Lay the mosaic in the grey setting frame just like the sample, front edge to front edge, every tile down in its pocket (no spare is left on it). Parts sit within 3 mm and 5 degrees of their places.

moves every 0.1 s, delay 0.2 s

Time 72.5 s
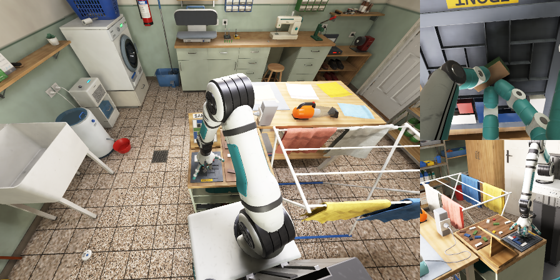C551 R496711369500600500445500583011t500486646i606466635m507512646r493512646l396466636e514557328

R524485511t500511494i494502504m495491494l504501503
R542490522500499500500t500512493i493502504r505491494l505502503
R553495528499498500500i493502504m494490494l506502503
R556497530500498500500i494502503l506502503
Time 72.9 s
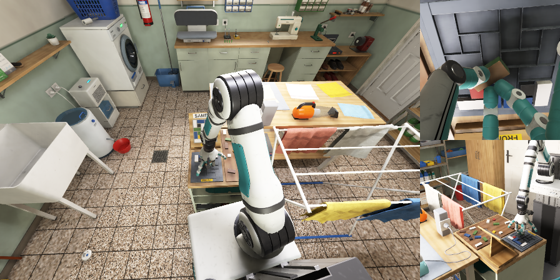C551 R503705373500600500444500583011t500486646i599468640m507511646r493512646l401468640e518553326

R557499530500498500500i494502503l504501503
R558499530500498500500
R558499530501498500500m495490493l504501502
R558499530501498499500
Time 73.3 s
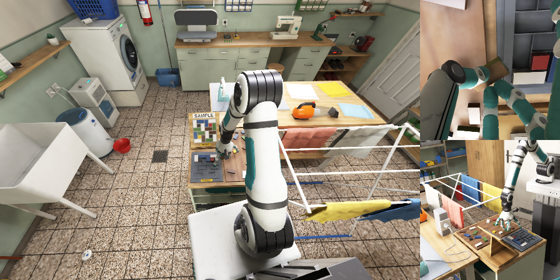C551 R527704386499600499442500581011t500486646i591470644m507511646r493511645l407470643e531555331

R557499530500498499500
R554500529500498499500
R547500525
R538500520501499499500
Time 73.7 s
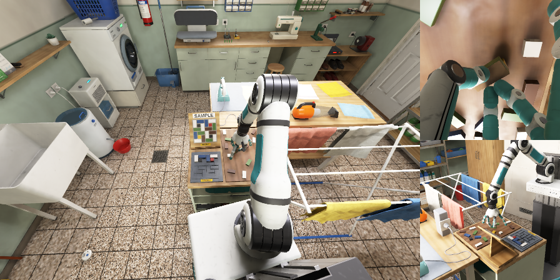C551 R551704399499600499439500579011t500486646i590471645m507511646r493511645l411471645e545560336

R525503512
R513506506
R504504502
R501500500
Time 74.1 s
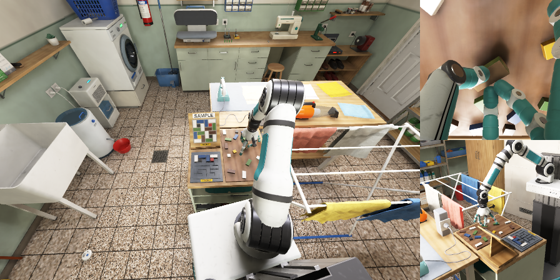C551 R565706406500600500438500579011t500486646i590471645m507511646r493511645l411471645e553566340

hold
hold
hold
hold
R499499499
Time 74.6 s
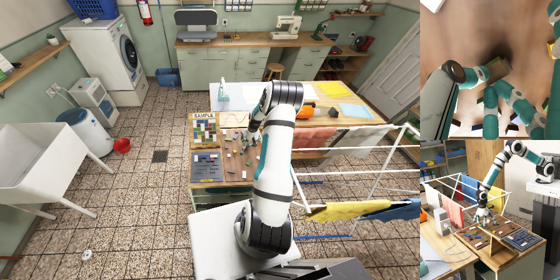C551 R566706407500600500438500579011t500486646i590471645m507511646r493511645l411471645e553567340

hold
R499499499
hold
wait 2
R500502499500501500500
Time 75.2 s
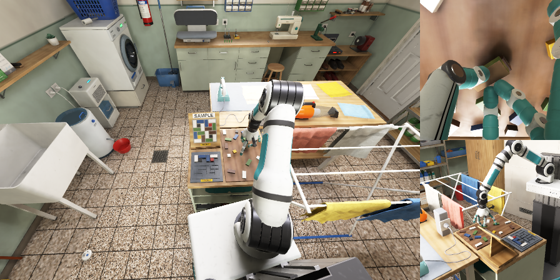C551 R566706407500600500438500579011t500486646i590471645m507511646r493511645l411471645e553567341

R500504499500502500500
R500505499
R500504499
R500504499
R500503499
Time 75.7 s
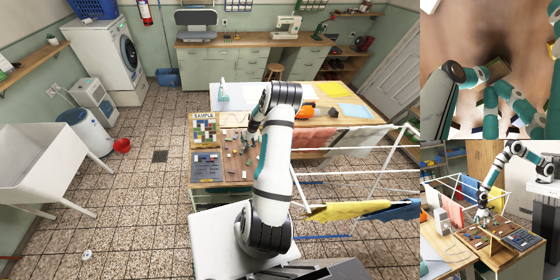C551 R566708407500600500440500580011t500486646i590471645m507511646r493511645l411471645e553568341

hold
hold
Rm495491494
Rt500507495i505498497m498495496r502495497l494498497
